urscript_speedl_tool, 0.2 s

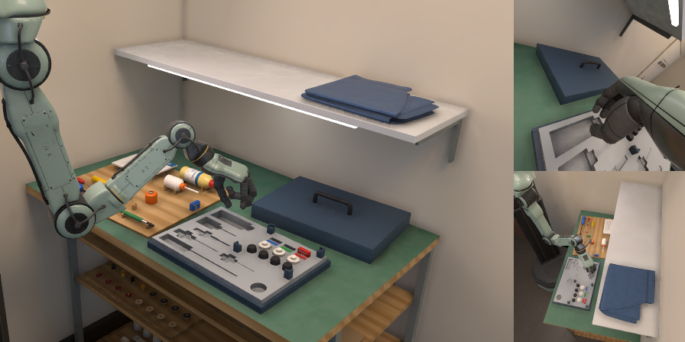R -14 727 1436, 15 99 7, 99 -14 -2, 23, tips 19 35 148, 31 77 150, 8 77 150, -14 48 79. Base. Camera 1625, 3 40 92, 100 -6 0

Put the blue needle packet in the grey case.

speedl(in_tool([0.113, -0.151, -0.014, -0.12, -0.02, 0.71]), a=5)
rq_move(204)
set_thumb([0.000, 0.000, 0.000])
set_index([0.000, 0.000, 0.000])
set_middle([0.000, 0.000, 0.000])
set_ring([0.000, 0.000, 0.000])
set_base([0.000, 0.000, 0.00])
